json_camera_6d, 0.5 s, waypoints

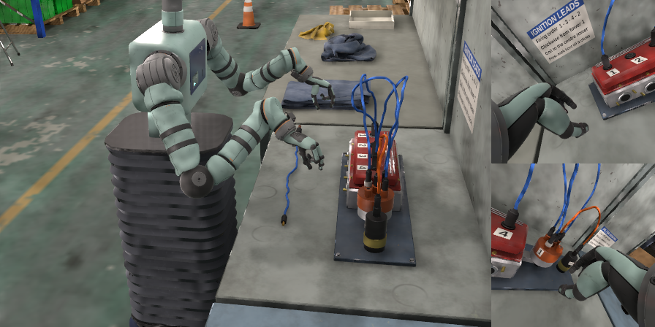R 195 8 1648, 33 88 34, 65 4 -76, 15, tips 13 20 104, 13 59 105, 5 36 62. L 279 -204 2065, 15 97 18, -99 15 0, 20, tips 13 -16 104, 13 -62 105, 5 -36 62. Base. Camera 1729, -4 -89 -45
{"right": {"position": [0.195, 0.008, 1.648], "rotation": [0.680, -0.473, 0.561, 0.654, 0.043, -0.756], "gripper": 0.015, "thumb": [0.013, 0.020, 0.104], "index": [0.013, 0.059, 0.105], "middle": [0.005, 0.036, 0.062]}, "left": {"position": [0.279, -0.204, 2.065], "rotation": [0.029, 0.173, -0.984, -0.989, 0.148, -0.003], "gripper": 0.020, "thumb": [0.013, -0.016, 0.104], "index": [0.013, -0.062, 0.105], "middle": [0.005, -0.036, 0.062]}, "base": [0.000, 0.000, 0.000]}

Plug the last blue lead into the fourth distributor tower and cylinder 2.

{"right": {"position": [0.146, 0.037, 1.677], "rotation": [0.431, -0.084, 0.898, 0.900, -0.026, -0.435], "gripper": 0.015, "thumb": [0.013, 0.020, 0.104], "index": [0.013, 0.058, 0.106], "middle": [0.005, 0.036, 0.062]}, "left": {"position": [0.235, -0.208, 2.147], "rotation": [-0.043, 0.658, -0.752, -0.992, 0.060, 0.110], "gripper": 0.019, "thumb": [0.013, -0.017, 0.104], "index": [0.013, -0.062, 0.105], "middle": [0.005, -0.036, 0.062]}, "base": [0.000, 0.000, 0.000]}
